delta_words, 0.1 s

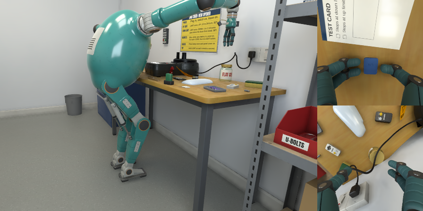R 440 -56 1351, 0 100 0, 2 0 100, 84, tips 0 -52 145, 12 50 147, -12 50 147. L -285 187 2048, 0 100 0, -86 0 -51, 39, tips 0 29 129, 12 -27 130, -12 -27 130. Base. Camera 936, 1 26 97, 100 -3 0

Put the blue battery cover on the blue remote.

R away 1 open 1t500500500i500500500m500500500 L left 1 down 2 tipaway 0 close 9t500496501i500503501m500503501 B500500500
